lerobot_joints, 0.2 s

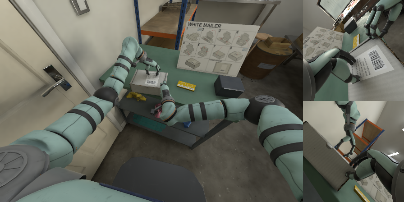R joints 80 26 -96 102 11 -99 141, 542 54 67, 73 18 -66, 64 16 75, 21, tips 12 23 105, 18 55 105, 3 58 105. L joints 67 16 3 53 86 -112 -21, 640 132 83, 2 -3 -100, -30 95 -3, 38, tips 3 -15 103, 18 -65 105, 4 -66 105. Torso joints 235. Base. Camera 138 18 501, 57 15 -81, 21 -98 -3
{"right_j1.pos": 80.3, "right_j2.pos": 26.1, "right_j3.pos": -95.9, "right_j4.pos": 101.7, "right_j5.pos": 11.3, "right_j6.pos": -98.6, "right_j7.pos": 141.4, "right_grip.pos": 26, "right_thumb_x.pos": 12.5, "right_thumb_y.pos": 23.0, "right_thumb_z.pos": 104.7, "right_index_x.pos": 17.7, "right_index_y.pos": 55.2, "right_index_z.pos": 105.5, "right_middle_x.pos": 2.9, "right_middle_y.pos": 57.8, "right_middle_z.pos": 105.3, "left_j1.pos": 66.6, "left_j2.pos": 16.2, "left_j3.pos": 2.6, "left_j4.pos": 53.3, "left_j5.pos": 86.1, "left_j6.pos": -111.8, "left_j7.pos": -21.4, "left_grip.pos": 47, "left_thumb_x.pos": 3.2, "left_thumb_y.pos": -14.9, "left_thumb_z.pos": 103.4, "left_index_x.pos": 17.9, "left_index_y.pos": -65.0, "left_index_z.pos": 104.9, "left_middle_x.pos": 3.6, "left_middle_y.pos": -65.8, "left_middle_z.pos": 104.8, "t1.pos": 235.2, "forward.pos": 0.0, "left.pos": 0.0, "turn_left.pos": 0.0}

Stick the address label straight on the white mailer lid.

{"right_j1.pos": 80.2, "right_j2.pos": 26.0, "right_j3.pos": -96.1, "right_j4.pos": 101.0, "right_j5.pos": 11.4, "right_j6.pos": -97.8, "right_j7.pos": 141.5, "right_grip.pos": 7, "right_thumb_x.pos": 12.4, "right_thumb_y.pos": 23.1, "right_thumb_z.pos": 104.6, "right_index_x.pos": 17.7, "right_index_y.pos": 55.3, "right_index_z.pos": 105.5, "right_middle_x.pos": 3.1, "right_middle_y.pos": 51.1, "right_middle_z.pos": 104.3, "left_j1.pos": 63.0, "left_j2.pos": 16.2, "left_j3.pos": 2.5, "left_j4.pos": 59.9, "left_j5.pos": 88.5, "left_j6.pos": -114.8, "left_j7.pos": -17.3, "left_grip.pos": 53, "left_thumb_x.pos": 5.8, "left_thumb_y.pos": -10.3, "left_thumb_z.pos": 104.5, "left_index_x.pos": 17.6, "left_index_y.pos": -65.1, "left_index_z.pos": 105.3, "left_middle_x.pos": 3.9, "left_middle_y.pos": -65.2, "left_middle_z.pos": 104.5, "t1.pos": 234.8, "forward.pos": -0.2, "left.pos": 0.1, "turn_left.pos": 0.0}
